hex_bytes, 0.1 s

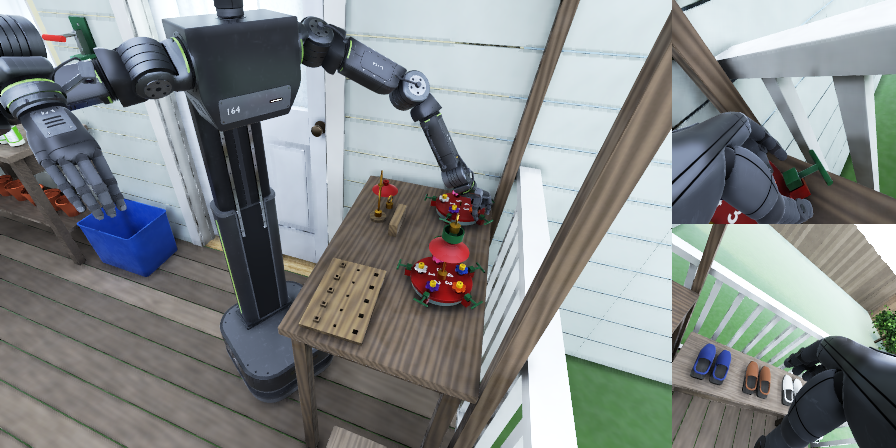R -329 269 412, 0 100 0, 74 1 -68, 81, tips 13 -10 103, 18 89 104, 3 90 105, -11 90 102, -24 88 86. L 496 716 950, 21 95 -22, -83 6 -56, 29, tips 13 -11 105, 12 -68 105, 5 -37 62, -8 -34 59, -18 -33 50. Base. Camera 774, 0 62 78, 100 0 0

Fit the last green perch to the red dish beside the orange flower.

8077FF7FD8008008000008008008008008008008008008008008008008008008008197FB7B9800800800A6B8008008008008008008008008007FF8067E6800800800800800800
